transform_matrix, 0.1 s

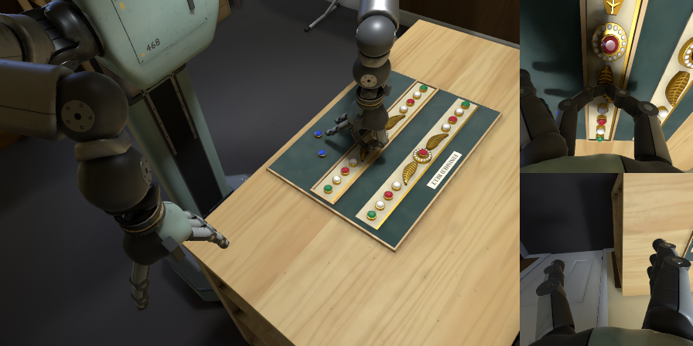R 509 -328 262, 0 0 -100, 0 100 0, 126, tips 0 -75 145, 23 74 147, 0 74 147, -23 74 147. L 494 216 40, 2 0 -100, 100 3 2, 0, tips 0 8 142, 23 -103 129, 0 -7 144, -23 -99 132. Base. Camera 849 -377 822, -51 36 -78, 71 69 -15
right matrix: -1.000 0.000 -0.001 0.509 0.000 1.000 0.001 -0.328 0.001 0.001 -1.000 0.262; gripper: 0.126; thumb: 0.000 -0.075 0.145; index: 0.023 0.074 0.147; middle: 0.000 0.074 0.147; ring: -0.023 0.074 0.147
left matrix: -0.027 0.999 0.017 0.494 1.000 0.027 0.003 0.216 0.003 0.017 -1.000 0.040; gripper: 0.000; thumb: 0.000 0.008 0.142; index: 0.023 -0.103 0.129; middle: 0.000 -0.007 0.144; ring: -0.023 -0.099 0.132
base: 0.000 0.000 0.000

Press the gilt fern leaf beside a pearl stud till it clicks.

right matrix: -1.000 0.000 -0.001 0.511 0.000 1.000 0.001 -0.327 0.001 0.001 -1.000 0.262
left matrix: -0.026 1.000 0.000 0.490 1.000 0.026 0.004 0.216 0.004 0.000 -1.000 0.041; gripper: 0.053; thumb: 0.000 0.040 0.147; middle: 0.000 -0.036 0.149; ring: -0.023 -0.103 0.129
